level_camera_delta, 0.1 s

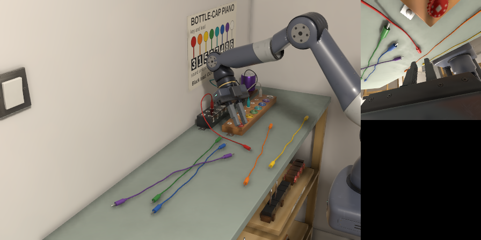R 188 566 1289, 29 77 -57, 89 1 46, 20. Base. Camera 1467, -1 40 92, 100 2 0

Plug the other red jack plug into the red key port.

R495521492492504493500 B500500500
